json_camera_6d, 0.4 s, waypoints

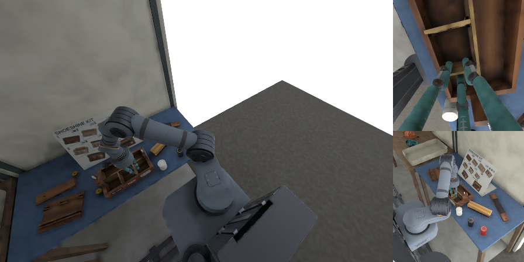R -401 249 840, 0 61 79, -91 -32 25, 30. Base. Camera 878, 0 -61 -79
{"arm": {"position": [-0.401, 0.249, 0.840], "rotation": [-0.404, 0.724, -0.559, -0.915, -0.319, 0.248], "gripper": 0.030}, "base": [0.000, 0.000, 0.000]}

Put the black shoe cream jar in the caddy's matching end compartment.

{"arm": {"position": [-0.392, 0.226, 0.812], "rotation": [-0.404, 0.724, -0.559, -0.915, -0.319, 0.248], "gripper": 0.030}, "base": [0.000, 0.000, 0.000]}
